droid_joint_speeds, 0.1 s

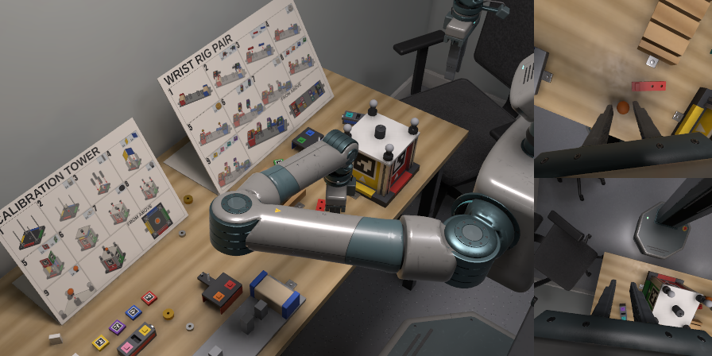R joints 133 68 -103 132 120 -100 58, 382 -340 257, 0 0 -100, -11 99 0, 32. L joints 95 35 -100 133 88 -82 -50, 429 124 36, -1 0 -100, 54 -84 0, 46. Torso joints 605. Base. Camera -118 1027 1275, 45 -54 -71, -78 -62 -3

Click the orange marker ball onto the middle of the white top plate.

[0.00, 0.00, 0.00, 0.00, 0.00, 0.00, 0.00, 0.75, -0.01, 0.00, -0.03, 0.00, -0.03, 0.02, -0.01, 0.64, 0.000, 0.000, 0.000, 0.00]
